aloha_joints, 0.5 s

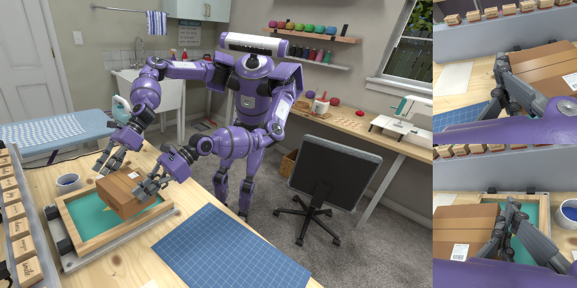R joints 113 66 -96 77 -134 37 100, 888 -267 135, 81 -6 -58, -32 -87 -36, 0. L joints 94 25 -40 54 -144 36 25, 924 -85 137, 80 -40 -44, -41 -91 7, 0. Torso joints 402. Camera 1321 286 627, -82 -30 -50, -39 92 9
[1.644, 0.430, -0.702, 0.935, -2.521, 0.633, 0.433, 0.00, 1.978, 1.149, -1.680, 1.338, -2.335, 0.646, 1.746, 0.00, 0.402]

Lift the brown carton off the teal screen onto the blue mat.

[1.491, 0.660, -0.636, 1.208, -2.500, 0.705, 0.478, 0.00, 2.029, 0.978, -1.673, 1.346, -2.366, 0.725, 1.817, 0.00, 0.403]
